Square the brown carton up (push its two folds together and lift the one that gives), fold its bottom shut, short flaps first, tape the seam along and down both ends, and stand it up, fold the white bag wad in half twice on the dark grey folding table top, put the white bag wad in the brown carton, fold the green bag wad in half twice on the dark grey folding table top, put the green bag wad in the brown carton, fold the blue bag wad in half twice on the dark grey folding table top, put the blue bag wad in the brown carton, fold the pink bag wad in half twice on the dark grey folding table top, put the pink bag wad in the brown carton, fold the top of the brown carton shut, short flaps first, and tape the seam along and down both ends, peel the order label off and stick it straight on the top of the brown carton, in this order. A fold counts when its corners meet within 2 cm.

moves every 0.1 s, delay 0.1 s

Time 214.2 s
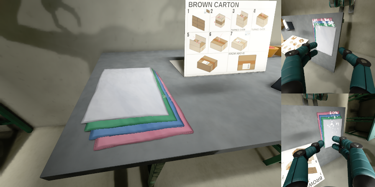C541 R552476310450587494414450492020t500481645i512518647m488518647e625463266 L431476296550587505414550491056t500537645i512464647m488464646e367462238 E493540

R500525500e501534510 L500525501e496536510
R500521498501500500500e502530507 L500521498501500500500e497530508
R500518498e502526506 L500517498e497527507
R500516498501500500500e501524507 L500515498501500500500e498525507
R500515499501500500500e500525507 L500515499501500500500e499526508
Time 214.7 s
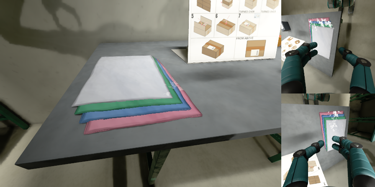C541 R552475311451587493414450493020t500481645i512518647m488518647e626464273 L431474298550586503414550490056t500537645i512464647m488464646e365464245 E493540

R500510498e499522507 L500510499501500500500e500523509
R500503498501500500500e498515507 L501503498501500500500e500515508
R500499499 L501499498501501500500e500506504
Le500501501
L500500501500500500500
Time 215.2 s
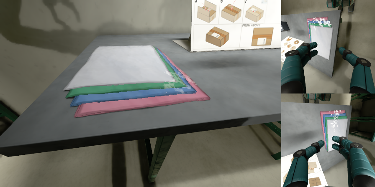C541 R552468312451587495414450492020t500481645i512518647m488518647e625464277 L431468298550586505414550491056t500537645i512464647m488464646e365465250 E493540

R500503500500499500500
Rt500501501i500498500m500498500
R488511496500500502500t500504501i500494500m500494500e504498494 L510509511501491499500
R473524491499501505500t500505500e505505493 L524520527503479498500
R464532488499500506500t500506500i500494500m500494500e500515499 L533527536503473498500
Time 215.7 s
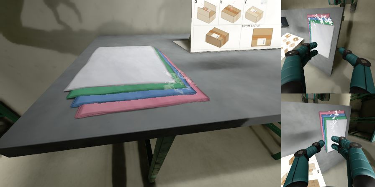C541 R550470311450586495414449491017t500482646i512516647m488516647e626464276 L433470300550586508415551487056t500537645i512464647m488464646e365465250 E493540

R462534487500500506500t500506500i500494500m500494500e493526506 L535528538503471498500
R461532487500500507500t500506500i500494500m500494500e490532508 L535527539504470497500
R461533487499500507500t500506500i500494500m500494500e489533508 L536529538505470497500
R462533487499501507500t500502499i500498499m500498499 L537528538505470497500e526520537
R462533487500501506500t500509496i500493497m500493497 L537527538504470497500e534522541
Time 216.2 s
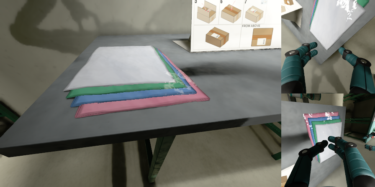C541 R529487305440580494420440492000t500491646i512508647m488507647e622477279 L451485321541583538435556449056t500537645i512464647m488464646e372471262 E493540

R462533487500500506500t500517491i500486493m500486493 L537528538504470497500
R462532487500500507500t500524486i500481490m500481490 L536528539505470497500
R462533487499501507500t500518490i500485493m500485493 L537528539505470498500
R462533487499501507500t500511494i500491496m500491496 L537528538504470498500
R462533487500500506500t500504498i500497499m500496499 L537528538504470498500
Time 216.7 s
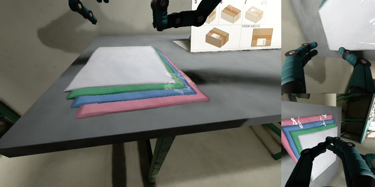C541 R506507297431572494429430494000t500498643i512502645m488502645e613493282 L473501344515578561477563426056t500537645i512464647m488464646e395482283 E493540

R463533487500500506500t500497501i500502501m500501501 L536528538505470498500
R474523490500501505500 L526520527504479498500
R489510496500501502500 L511508511502491499500
hold
hold
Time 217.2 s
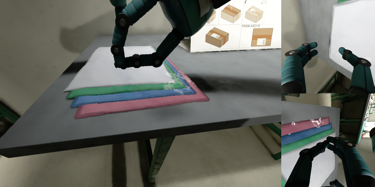C541 R492518292425566494434425494000t500495644i512504646m488503646e604507281 L485510357495575566506567426056t500537645i512464647m488464646e421488293 E493540

hold
L501501500
L501501500
R501501501 L501501500
L501501500
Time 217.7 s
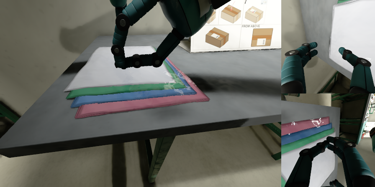C541 R492518292426566494434425494000t500495644i512504646m488503646e604507282 L485510357495574567506567426056t500537645i512464647m488464646e421488293 E493540

Ri500499500
hold
hold
R499514499 L501515500
R499527499500501500500 L501528499500501500500
R499528499t500501500 L501529498
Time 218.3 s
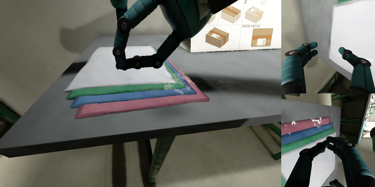C541 R492520293426567494434425494000t500495644i512504646m488503646e604508280 L486513357495574567506567426056t500537645i512464647m488464646e421490293 E493540

R499520499500501500500 L501520499501501500500
R500514499 L501515500e498504498
R500511500 L500510500
R500506500t500505498i500496498m500496498 L499505500
Rt500513493i500488494m500488494
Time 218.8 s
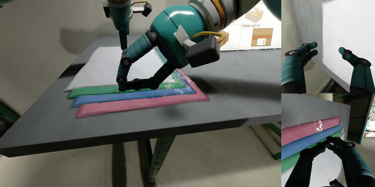C541 R492530292425566495434425495000t500496644i512504646m488504646e605513275 L486523357496574567505567426055t500537645i512464647m488464646e420494291 E493540

R500503500t500521487i500482490m500481489
Ri500482490 Lt500502501
hold
Lt500503501
hold
R500503500 L500503501t500504501
R500505500 L500504501
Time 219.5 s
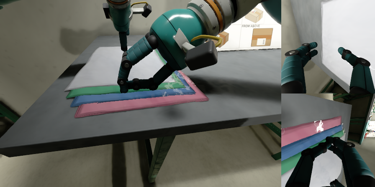C541 R492531292426567495433426495000t500500642i512502645m488502645e605513275 L486523357496574567505567426054t500535645i512464647m488464646e420495291 E493540

L499504505t500505501
R500505499 L498504510
R500505498 L497504516
R500505496 L496505520t500505501
R500504494 L496505521t500506501
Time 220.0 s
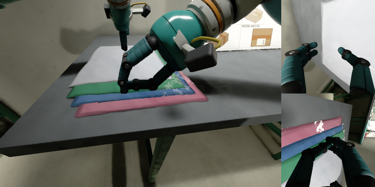C541 R492531292426567496433426495000t500501642i512502645m488502645e605513275 L486524360496574567505567426054t500535645i512464647m488464646e421494291 E493540

R501504492 L496505522t500507501
R501504492m500483491 L496504522t500508501
R501504492 L496504522
R501504491 L496504522t500508501
R501504492 L496504522t500508501
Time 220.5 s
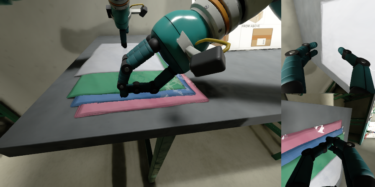C541 R492531289426567495433426494000t500501642i512502645m488502645e605513274 L484524372496574567506567426054t500536645i512464647m488464646e424492293 E493540

R501504492 L497505522
R501504492 L497505522t500508500
R501504493 L496505522500500501500
R501504494 L496505522
R501504494 L496506522e510492504
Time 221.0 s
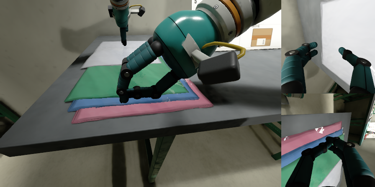C541 R493531286426567495433426495000t500501642i512502645m488502645e606514273 L483524384495574567505567426055t500537645i512464647m488464646e430489295 E493540

R501504493 L496506522
R501504493 L496506521t500508501
R502502494t500516489 L496504519
R505489497t500505495i500495496m500495496 L495493511t500508502
R509476503499502500500t500483502i500515501m500515501 L494482502499500500500
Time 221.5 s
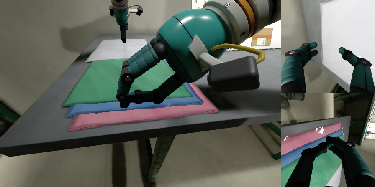C541 R494531282426567495433426495000t500501642i512502645m488502645e607514271 L481523394495575566505567426057t500538645i512464647m488464646e436484298 E493540

R510471518497508497500t500470504i500530502m500530502 L491479494496500499500
R510476532494516493500t500466504 L489484487491500499500t500496499
R510481543491522491500t500475502i500522501m500523501 L486492484486500499500t500493499
R510485549490525489500e485484526 L485496483484500498500
R510486552490526488500 L484498482484500498500
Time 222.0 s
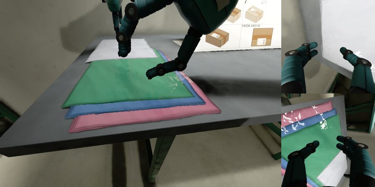C541 R500518298434575506427434521049t500466646i512532647m488532647e607505280 L476516388497584554506554416058t500539646i512464647m488464646e433479298 E493540

R509486552490526488500 L483498482483500499500
R509486552491526488500 L484498481483500499500
R510486552491526488500 L485498482483500499500
R509487552490526488500 L484499482483499499500
R508488552491526489500 L484498482483499498500
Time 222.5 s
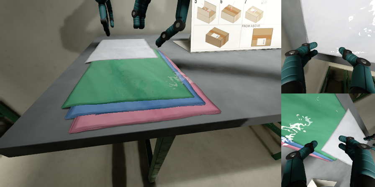C541 R506511326458590516436459565056t500463646i512535647m488536647e596494296 L467515378498597526506526404056t500537646i512464647m488464646e431474299 E493540

R505492550492524489500 L484499481483500498500
R501497547492522490500e470474520 L485498483485500499500
R498503544492520491500e471473517 L491499489490500500500
R496507542494518492500e468478514
R494510540495517492500
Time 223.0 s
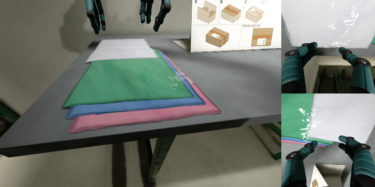C541 R508510352483598512464483592056t500463646i512536647m488536647e580480308 L460514370500600502507502400056t500537646i512464647m488464646e433469300 E493540

R492511539494517492500
R492511536495515493500
R493510531496513494500
R495508525497510495500
R497505514
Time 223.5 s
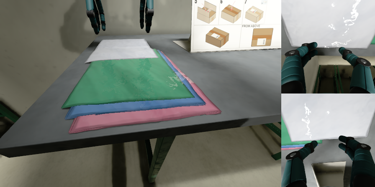C541 R505515370498600503491497600056t500463646i512536647m488536647e557471313 L460514370500600502507502400056t500537646i512464647m488464646e433469300 E493540

R498503505501501500500
R500501501501500500500
hold
hold
R500501500
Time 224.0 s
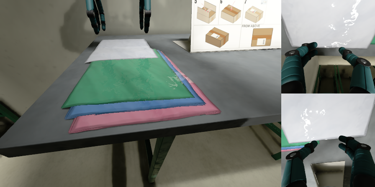C541 R505516373500600503493497600056t500463646i512536647m488536647e551468313 L460514370500600502507502400056t500537646i512464647m488464646e433469300 E493540

hold
R500501500 L499500500
hold
hold
hold
R498514497500499500500 L500514497500499500500
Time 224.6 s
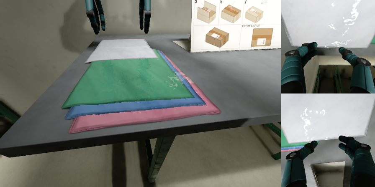C541 R505516373500600503493497600056t500463646i512536647m488536647e551469313 L459514370500600502507502400056t500537646i512464647m488464646e433469300 E493540

R497528494500498500500 L500528494500498500500
R497533494500497500500 L499533494500497500500
R498527495 L500527496
R499519497500499500500 L500521497
R500511499 L500515499
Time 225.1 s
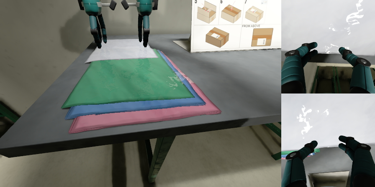C541 R504529370500600503490497599056t500463646i512536647m488536647e552476312 L459528367500600502510502401056t500537646i512464647m488464646e430477298 E493540

R500507500 L500508500
R500507500
R500507501
hold
hold
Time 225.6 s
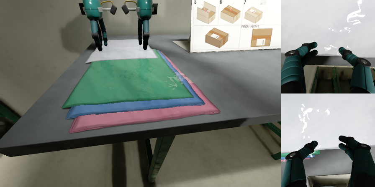C541 R503531370500600503489497599055t500463645i512536647m488536647e552478311 L459529367500600502510502401055t500537645i512464647m488464646e430479298 E493540

R500505501500500500500 L500504501499499500500
R500504501499500500500
L500504501499500500500
L499504500
hold
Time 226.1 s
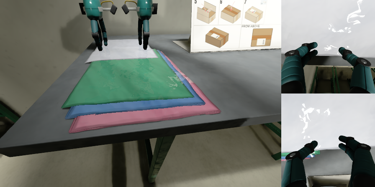C541 R503531370500600501489499599055t500463645i512536647m488536647e551477311 L459529368500600500511500401056t500537645i512464646m488464646e432478299 E493540

hold
R500504501499500500500
hold
hold
R500504500t500499500i500501500 Li500499501
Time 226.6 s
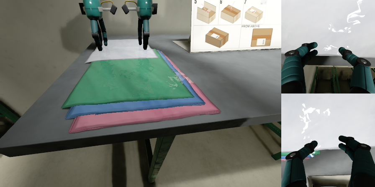C541 R503531370500600500489500599055t500463646i512535647m488536647e550477311 L459529367500600500511500401055t500537645i512464646m488464646e431478299 E493540

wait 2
R500504500499500499500
R500505500 Lm500500501
R500505500499500500500t500505500i500495500m500495500 Lt500495500i500505500m500505500
L499505500
Ri500495500m500495500 Lt500495500i500505500m500505500
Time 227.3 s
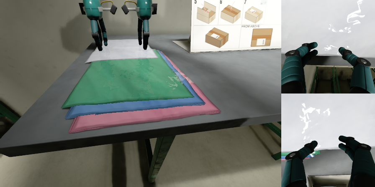C541 R503531370500600499489501599055t500463645i512535647m488536647e549476311 L459529368500600501511500401054t500537645i512465647m488465647e431478299 E493540

Rt500505500i500495500m500495500 Lt500495500i500505500m500505500
Rt500505500i500495500m500495500 Lt500495500i500505500m500505500
Rt500505500i500495500m500495500 Lt500495500i500505500m500505500
Rt500505500i500495500m500495500 Lt500495500i500505500m500505500
Rt500505500i500495500m500495500 Lt500495500i500505500m500505500
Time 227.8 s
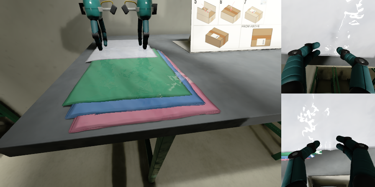C541 R503531370500600499489500599041t500470645i512529646m488529646e549477311 L459529367500600500511500401042t500531645i512472646m488472647e431478299 E493540

Rt500505500i500495500m500495500 Lt500495500i500505500m500505500
Rt500505500i500495500m500496500 Lt500495500i500505500m500505500
Rt500505500i500496500m500496500 L500504501t500495500i500504500m500505500
Rt500505500i500496500m500496500 Li500504500m500505500
Rt500504500i500496500m500496500 Lt500496500i500504500m500505500
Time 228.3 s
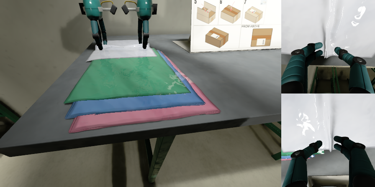C541 R503531370500600499489501599028t500477645i512522646m488522646e549476312 L459529367500600500511500401029t500525645i512478646m488479646e432478299 E493540

Rt500504500i500496500m500496500 L499505500t500496500i500504500m500505500
Rt500504501i500496501m500496501 Lt500496500i500504500m500505500
Rt500504501i500496501 Lt500496500i500504500m500505500
Rt500504500i500496500m500496500 L499504501i500504500m500505500
Rt500506500i500495500m500495500 Lt500497500i500504500m500505500
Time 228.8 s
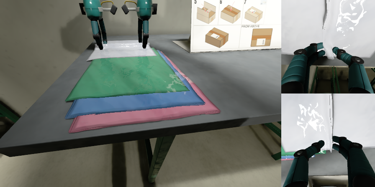C541 R503531370500600499489501599018t500482646i512517646m488518646e549476312 L460529367500600500510500401018t500520645i512483646m488485646e432478299 E493540

Ri500494500m500495500 L499505501t500497500i500504500m500504500
Rt500501500m500495500 Li500504500m500505500
R501505501i500493500m500494500 Lt500497500i500504500m500505500
Ri500493499m500494499 Lt500497501i500504501
Ri500493499m500494499 Lt500501501i500504501m500505500
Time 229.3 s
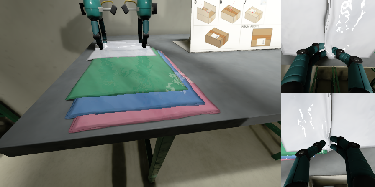C541 R503531370500600499489501599010t500485646i512513647m488512647e549476312 L460529368500600500510500401009t500517645i512489646m488492646e432478299 E493540

Ri500493499m500494500 Li500504500m500505500
Ri500493499 L499505500i500506500m500506500
Ri500498500m500495500 Li500505500
Ri500500499m500494499 Li500505500
R501505499t500511496i500491496m500492496
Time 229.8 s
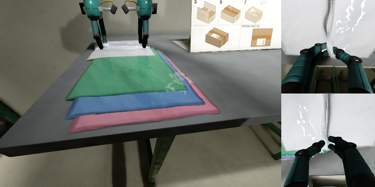C541 R503531370500600499489501599006t500483646i512508648m488506647e549476311 L460529368500600500510500401004t500517645i512495647m488498647e432478299 E493540

Rt500521491i500483492m500485492 Lt500490496i500507496m500509495
R501504500t500527486i500478489m500480489 Lt500480491i500514492m500516491
Rm500481489 L499504500t500473487i500519489m500521488
R501505500 Lt500476488m500519489
L498504500
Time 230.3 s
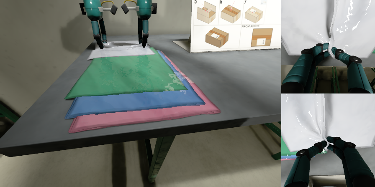C541 R503531370500600499489501599000t500489644i512503645m488503646e549476311 L460529367500600500510500401000t500514644i512498645m488500646e432478299 E493540

hold
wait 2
R502498500500502500500 L498498500500501500500
R502490499501503500500 L498490499500502500500
R502483498501503500500m500482490 L498483499500503500500
R502478497 L499478498
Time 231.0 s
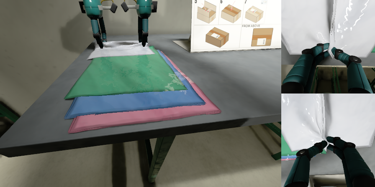C541 R503529370499600500491500600000t500489644i512503645m488502646e550476311 L460528367500600500509500400000t500513644i512499645m488500646e431478298 E493540

R502474497500502499500 L499474497
R502471496500501499500 L499471496
R502469496 L499469496
R503468496500500500500 L499468496
R503467495 L499467495
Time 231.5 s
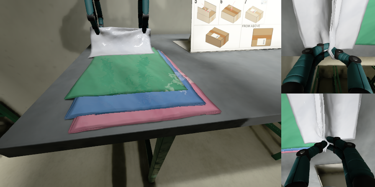C541 R503515368500600501493499600000t500489644i512503645m488502646e552471312 L460514365501600501507500400000t500513644i512500645m488500646e429472299 E493540

R502470495 L499469495e497481503
R502481497 L499480497
R502493499
hold
hold
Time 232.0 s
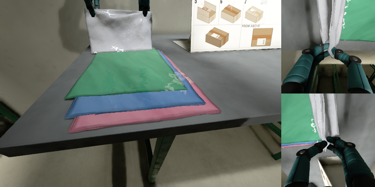C541 R504503366500600501493499600000t500489644i512503645m488502646e553465313 L460502363500600500507500400000t500513644i512500645m488500646e428466300 E493540

hold
hold
R503493490e513495501 L500493489e487497498
R504487478e525490501 L501487478e476494495
R505484472500499500500e528487501 L502484472e473491494
R505485472e525485500 L502485472e475488493
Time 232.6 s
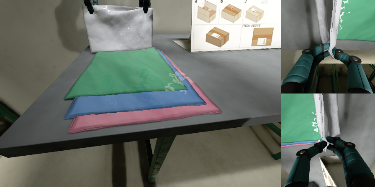C541 R504501363500600501493499600000t500490644i512503645m488502646e558463313 L461500360500600500507500400000t500513644i512500645m488500646e423465299 E493540

R506487473e523483499 L502486472e476485493
R506487472e523480497 L503486472500499500500e477482492
R506491468e524480496 L504490468e478483491
R507494464e525479494 L504493464e478482490
R508498462e524480493 L505497462e477481488
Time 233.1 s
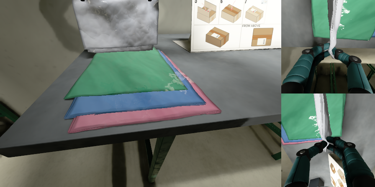C541 R506494348500600501492498600000t500490644i512503645m488502646e571454312 L463493345500600501508501400000t500513644i512500645m488500646e410457295 E493540

R508499461e522485493 L505498461e480480488
R508500460e519493494 L506499461e483482489
R508499460 L506499461e487489491
R508500460 L506500460e488495492
R507500460 L506498461499501499500
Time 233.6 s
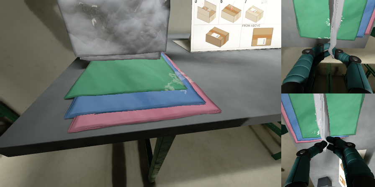C541 R509493328500600501492499600000t500490644i512503645m488502646e582448309 L465492324500600501508501400000t500513644i512500645m488500646e400448290 E493540

R507500460 L506499461
R507500463 L506499463
R506500477 L503499477
R503500491 L501500491
hold
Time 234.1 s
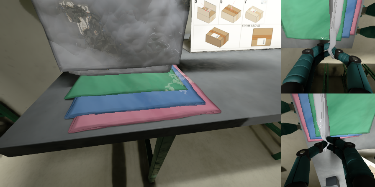C541 R512493307499600501492499600000t500490644i512503645m488502646e587447307 L468492304500600501507501400000t500513644i512500645m488500646e397447287 E493540

hold
hold
L499499500
hold
hold
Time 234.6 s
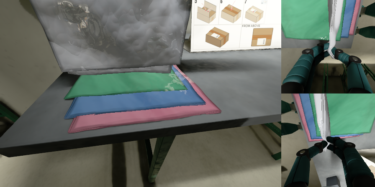C541 R512493306500600501493499600000t500490644i512503645m488502646e587447307 L469492303500600500507500400000t500513644i512500645m488500646e397447287 E493540

hold
hold
hold
hold
R500498500 L499498500
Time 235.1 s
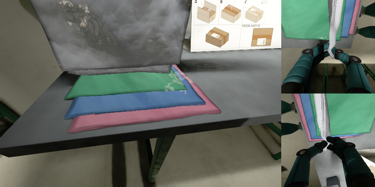C541 R512493306500600501493499600000t500490644i512503645m488502646e587447307 L468492303500600500507500400000t500513644i512500645m488500646e397447287 E493540

R500491500501500500500e499496499 L500491500501500500500e501497499
R501480500e498490497 L500480500e503490497
R501472500501500500500e498484494 L500472500501500501500e504484495
R501470499501500500500e498479492 L499470499501500501500e504480493
R500474499501500500500e499478491 L499474499501500500500e502479491
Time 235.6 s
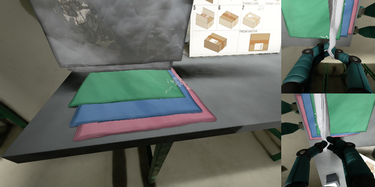C541 R512491306500600502493498600000t500490644i512503645m488502646e586449305 L469490303500600501507501400000t500513644i512500645m488500646e398449285 E493540

R500481499e500482490 L499481499e502482490
R501483500e500483489 L499484500e503483489
R501485501e500485487 L500485501499500500500e504485488
R501494501498500500500e499491486 L500494501498500500500e505491487
R500503502497500500500e499501492 L499503501498500500500e503501492
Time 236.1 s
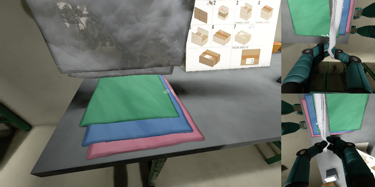C541 R512494304500600503493497600000t500490644i512503645m488502646e586453297 L469493301500600502507502400000t500513644i512500645m488500646e400454278 E493540

R500506501e499505498 L499507501
hold
hold
hold
L499498499500500500500
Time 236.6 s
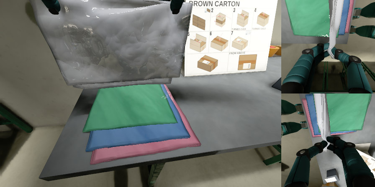C541 R512500304500600500493500600000t500490644i512503645m488502646e585458295 L469499301500600500507500400000t500513644i512500645m488500646e401459276 E493540

B500499500
B499497500
B499493500
L501499499 B498488500
R502500500 B498484500
